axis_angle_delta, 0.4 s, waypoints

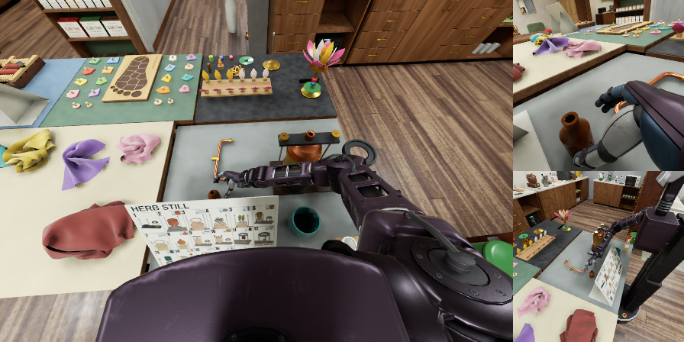R 394 119 70, -37 65 -67, 87 49 0, 66, tips 12 0 104, 20 78 105, 5 78 105, -8 34 55, -18 34 49. Base. Camera 116 -7 715, 47 -3 -88, -7 -100 0

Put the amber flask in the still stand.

position: -1.6 3.2 -3.2; rotation: -0.31 -0.67 -0.68 0.1; gripper: 6.6; thumb: 0.0 0.0 0.0; index: 0.0 0.0 0.0; middle: 0.0 0.0 0.0; ring: 0.0 0.0 -0.1; little: 0.0 0.0 0.0
base: 0.0 0.0 0.0
